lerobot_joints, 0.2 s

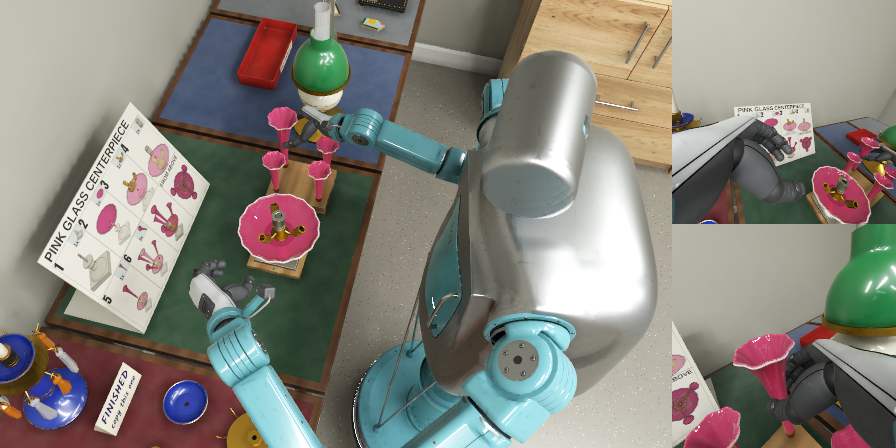R joints -6 13 19 107 4 -42 77, 479 -427 137, 74 29 -61, 36 -93 1, 23, tips 15 27 124, 24 65 125, 6 65 125. L joints 56 41 -48 104 81 -53 46, 496 61 346, -23 -73 -65, -96 29 0, 40, tips 15 -19 125, 24 -74 126, 6 -75 125. Torso joints 407. Base. Camera 307 537 1308, 2 -53 -85, -100 -9 4
{"right_j1.pos": -6.1, "right_j2.pos": 12.5, "right_j3.pos": 18.8, "right_j4.pos": 107.4, "right_j5.pos": 3.9, "right_j6.pos": -41.6, "right_j7.pos": 77.4, "right_grip.pos": 24, "right_thumb_x.pos": 14.9, "right_thumb_y.pos": 27.0, "right_thumb_z.pos": 124.2, "right_index_x.pos": 23.8, "right_index_y.pos": 64.7, "right_index_z.pos": 125.4, "right_middle_x.pos": 6.1, "right_middle_y.pos": 64.6, "right_middle_z.pos": 124.9, "left_j1.pos": 56.5, "left_j2.pos": 41.1, "left_j3.pos": -47.9, "left_j4.pos": 103.8, "left_j5.pos": 81.2, "left_j6.pos": -53.2, "left_j7.pos": 46.2, "left_grip.pos": 42, "left_thumb_x.pos": 15.0, "left_thumb_y.pos": -19.0, "left_thumb_z.pos": 124.6, "left_index_x.pos": 23.6, "left_index_y.pos": -74.3, "left_index_z.pos": 125.5, "left_middle_x.pos": 6.1, "left_middle_y.pos": -74.6, "left_middle_z.pos": 125.0, "t1.pos": 406.9, "forward.pos": 0.0, "left.pos": 0.0, "turn_left.pos": 0.0}

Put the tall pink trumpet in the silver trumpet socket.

{"right_j1.pos": -5.9, "right_j2.pos": 12.9, "right_j3.pos": 19.0, "right_j4.pos": 109.4, "right_j5.pos": 4.3, "right_j6.pos": -43.7, "right_j7.pos": 77.4, "right_grip.pos": 24, "right_thumb_x.pos": 15.0, "right_thumb_y.pos": 25.7, "right_thumb_z.pos": 124.1, "right_index_x.pos": 23.7, "right_index_y.pos": 66.3, "right_index_z.pos": 125.3, "right_middle_x.pos": 6.1, "right_middle_y.pos": 60.6, "right_middle_z.pos": 124.9, "left_j1.pos": 56.5, "left_j2.pos": 41.1, "left_j3.pos": -47.9, "left_j4.pos": 103.8, "left_j5.pos": 81.2, "left_j6.pos": -53.2, "left_j7.pos": 46.2, "left_grip.pos": 42, "left_thumb_x.pos": 14.9, "left_thumb_y.pos": -19.4, "left_thumb_z.pos": 124.8, "left_index_x.pos": 23.6, "left_index_y.pos": -74.5, "left_index_z.pos": 125.5, "left_middle_x.pos": 6.1, "left_middle_y.pos": -75.0, "left_middle_z.pos": 125.1, "t1.pos": 406.9, "forward.pos": 0.0, "left.pos": 0.0, "turn_left.pos": 0.0}
